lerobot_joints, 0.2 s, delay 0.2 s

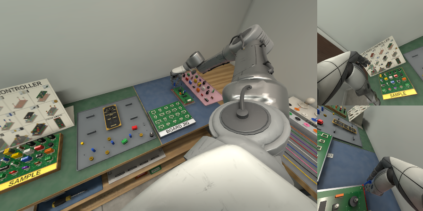R joints 67 84 -119 68 9 40 72, 594 -601 80, 3 3 -100, 77 64 4, 1, tips 16 37 134, 18 61 136, 7 49 70, -11 45 62. L joints 52 73 -16 126 73 -100 54, 579 344 418, 0 0 -100, -100 0 0, 104, tips 9 10 133, 25 -112 135, 6 -113 135, -11 -113 131. Torso joints 820. Base. Head -39 48. Camera 116 -51 636, 51 -42 -75, -63 -77 0
{"right_j1.pos": 67.2, "right_j2.pos": 84.5, "right_j3.pos": -119.2, "right_j4.pos": 67.5, "right_j5.pos": 8.6, "right_j6.pos": 40.3, "right_j7.pos": 71.7, "right_grip.pos": 1, "right_thumb_x.pos": 16.3, "right_thumb_y.pos": 37.3, "right_thumb_z.pos": 134.5, "right_index_x.pos": 17.6, "right_index_y.pos": 61.1, "right_index_z.pos": 136.0, "right_middle_x.pos": 6.8, "right_middle_y.pos": 48.6, "right_middle_z.pos": 69.9, "right_ring_x.pos": -10.6, "right_ring_y.pos": 45.4, "right_ring_z.pos": 61.9, "left_j1.pos": 52.2, "left_j2.pos": 73.5, "left_j3.pos": -16.1, "left_j4.pos": 126.3, "left_j5.pos": 73.4, "left_j6.pos": -99.7, "left_j7.pos": 53.9, "left_grip.pos": 100, "left_thumb_x.pos": 8.8, "left_thumb_y.pos": 9.9, "left_thumb_z.pos": 133.1, "left_index_x.pos": 24.9, "left_index_y.pos": -112.5, "left_index_z.pos": 134.8, "left_middle_x.pos": 6.5, "left_middle_y.pos": -112.6, "left_middle_z.pos": 135.3, "left_ring_x.pos": -11.4, "left_ring_y.pos": -113.3, "left_ring_z.pos": 131.3, "t1.pos": 820.0, "forward.pos": 0.0, "left.pos": 0.0, "turn_left.pos": 0.0, "pan.pos": -39.3, "tilt.pos": 48.3}

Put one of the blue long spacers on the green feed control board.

{"right_j1.pos": 66.9, "right_j2.pos": 84.4, "right_j3.pos": -119.0, "right_j4.pos": 67.6, "right_j5.pos": 8.8, "right_j6.pos": 40.1, "right_j7.pos": 71.5, "right_grip.pos": 0, "right_thumb_x.pos": 16.4, "right_thumb_y.pos": 45.6, "right_thumb_z.pos": 131.7, "right_index_x.pos": 18.2, "right_index_y.pos": 52.5, "right_index_z.pos": 133.6, "right_middle_x.pos": 6.8, "right_middle_y.pos": 48.6, "right_middle_z.pos": 69.9, "right_ring_x.pos": -10.5, "right_ring_y.pos": 44.6, "right_ring_z.pos": 62.6, "left_j1.pos": 52.2, "left_j2.pos": 73.5, "left_j3.pos": -16.1, "left_j4.pos": 126.3, "left_j5.pos": 73.4, "left_j6.pos": -99.7, "left_j7.pos": 53.9, "left_grip.pos": 100, "left_thumb_x.pos": 8.8, "left_thumb_y.pos": 9.9, "left_thumb_z.pos": 133.1, "left_index_x.pos": 24.9, "left_index_y.pos": -112.5, "left_index_z.pos": 134.8, "left_middle_x.pos": 6.5, "left_middle_y.pos": -112.6, "left_middle_z.pos": 135.3, "left_ring_x.pos": -11.4, "left_ring_y.pos": -113.3, "left_ring_z.pos": 131.3, "t1.pos": 820.0, "forward.pos": 0.0, "left.pos": 0.0, "turn_left.pos": 0.0, "pan.pos": -39.2, "tilt.pos": 48.3}
